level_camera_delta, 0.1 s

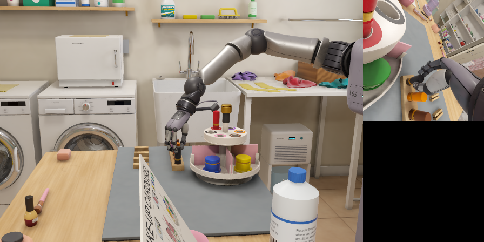R -9 407 1206, 0 100 0, -65 0 -76, 22, tips 13 22 104, 20 56 105, 5 58 105, -8 34 55. Base. Camera 486, 0 26 97, 100 -1 0

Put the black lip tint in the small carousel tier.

R500503500500500500501t500499500i500501500m500500500r500500500 B500500500
